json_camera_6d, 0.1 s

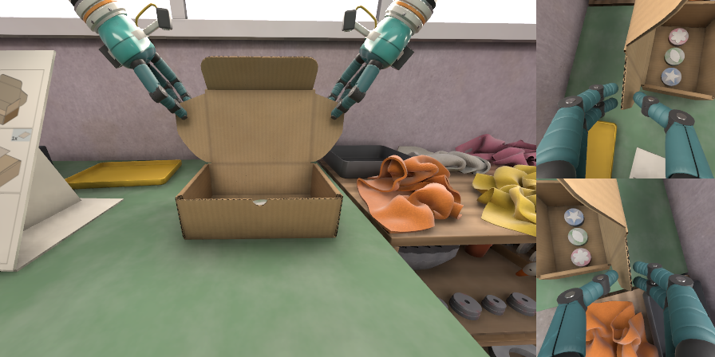R 135 -138 392, -48 69 55, 14 -56 82, 20, tips 0 -19 146, 12 18 147, -12 18 147. L -168 -137 387, 47 67 58, 19 56 -81, 20, tips 0 19 146, 12 -18 147, -12 -18 147. Base. Head 0 22. Camera 1051, 0 -93 -37
{"right": {"position": [0.135, -0.138, 0.392], "rotation": [-0.868, -0.468, -0.166, 0.144, -0.557, 0.818], "gripper": 0.020, "thumb": [0.000, -0.019, 0.146], "index": [0.012, 0.018, 0.147], "middle": [-0.012, 0.018, 0.147]}, "left": {"position": [-0.168, -0.137, 0.387], "rotation": [0.864, -0.484, -0.138, 0.186, 0.562, -0.806], "gripper": 0.020, "thumb": [0.000, 0.019, 0.146], "index": [0.012, -0.018, 0.147], "middle": [-0.012, -0.018, 0.147]}, "base": [0.000, 0.000, 0.000], "head": [-0.001, 0.380]}

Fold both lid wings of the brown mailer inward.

{"right": {"position": [0.135, -0.138, 0.392], "rotation": [-0.868, -0.471, -0.159, 0.152, -0.556, 0.817], "gripper": 0.013, "thumb": [0.000, -0.014, 0.146], "index": [0.012, 0.012, 0.147], "middle": [-0.012, 0.013, 0.147]}, "left": {"position": [-0.168, -0.137, 0.386], "rotation": [0.863, -0.487, -0.131, 0.194, 0.562, -0.804], "gripper": 0.013, "thumb": [0.000, 0.014, 0.146], "index": [0.012, -0.012, 0.147], "middle": [-0.012, -0.012, 0.147]}, "base": [0.000, 0.000, 0.000], "head": [0.002, 0.381]}
